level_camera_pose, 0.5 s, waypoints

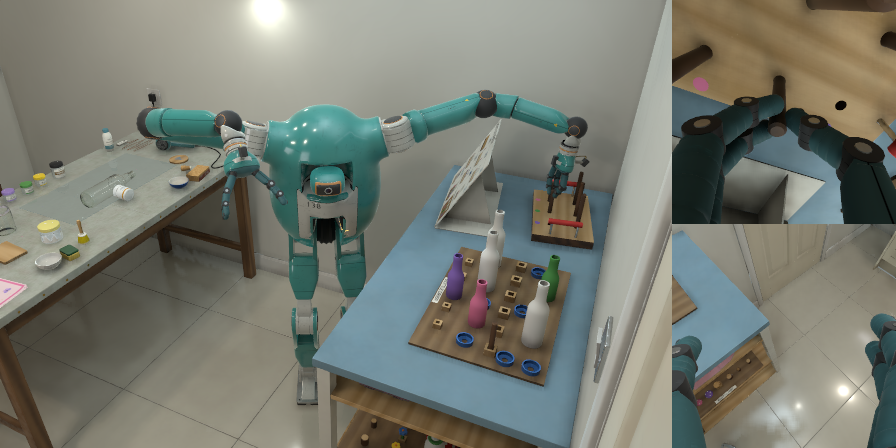R -210 688 1240, 32 65 -70, -91 0 -42, 126, tips 0 -75 146, 12 74 147, -12 74 147. L 738 925 1740, -10 99 0, 4 0 -100, 3, tips 0 9 146, 12 -8 146, -12 -14 147. Base. Camera 1037, -1 51 86, 100 1 0
R448672560532565430409500458126t500500500i500500500m500500500 L685731685490599500504500400003t500500500i500500500m500500500 B500500500

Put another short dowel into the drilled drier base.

L685733685490599500504500400005t500502500i500498500m500498500 B499500500
